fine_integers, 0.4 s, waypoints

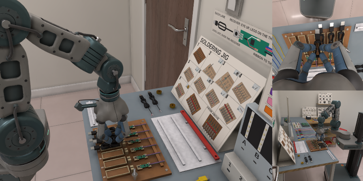R 414 29 884, 0 1 -100, 64 77 1, 25, tips 0 -22 156, 21 0 156, 0 22 156, -21 0 156. Base. Camera 454 -601 1459, 5 84 -53, 100 -7 -2
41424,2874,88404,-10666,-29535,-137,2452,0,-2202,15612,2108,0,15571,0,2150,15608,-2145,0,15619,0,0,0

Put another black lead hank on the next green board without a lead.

40820,586,86045,-9001,-30076,12,980,0,-1553,15322,1050,0,15103,0,995,15057,-934,0,15015,5,1,2
